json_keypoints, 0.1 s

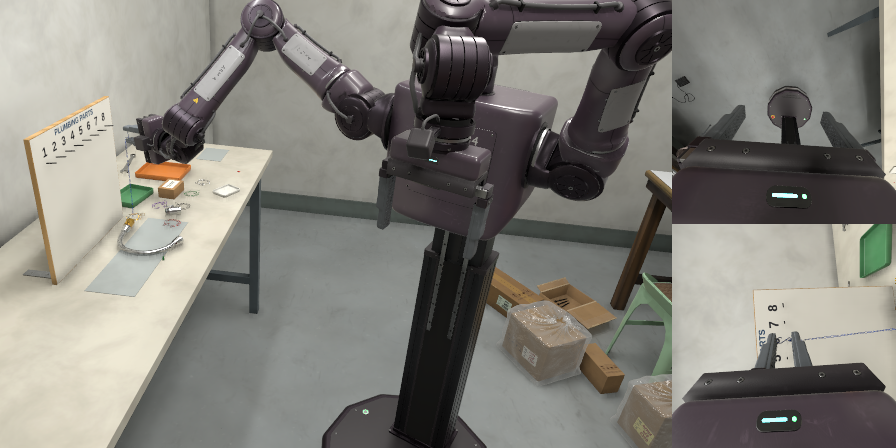R 231 -806 1116, -6 -99 -12, -6 13 -99, 21. L 499 102 1271, 0 1 -100, 0 -100 -1, 110. Base. Camera 1087 303 1594, -77 -44 -47, -53 85 8
{"right": {"points": [237.6, -686.8, 1130.8, 232.0, -808.3, 1136.4, 229.4, -803.1, 1095.8]}, "left": {"points": [498.7, 100.9, 1391.2, 498.6, 36.5, 1270.9, 498.7, 166.5, 1271.6]}, "base": [0.0, 0.0, 0.000]}

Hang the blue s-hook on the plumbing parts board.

{"right": {"points": [240.1, -683.1, 1132.7, 234.5, -804.4, 1137.0, 232.1, -799.6, 1099.1]}, "left": {"points": [501.8, 105.7, 1389.7, 501.6, 40.9, 1269.6, 501.6, 170.9, 1269.9]}, "base": [0.5, 0.3, 0.001]}
